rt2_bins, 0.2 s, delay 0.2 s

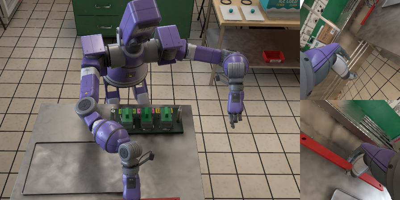R 755 -146 867, 0 0 -100, 98 -22 0, 24, tips 15 26 124, 24 64 125, 6 65 125, -10 41 58. L 551 349 993, 12 22 -97, -88 48 -1, 35, tips 15 -12 125, 15 -81 125, 6 -43 74, -10 -40 66. Base. Camera 1341 -277 2019, -68 21 -70, 26 96 3

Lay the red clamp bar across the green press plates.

0 128 128 128 128 128 128 230 128 128 128 128 128 128 128 128 128 128 129 127 128 128 128 128 128 128 163 128 128 128 128 128 128 128 128 128 128 128 128 128 128 128
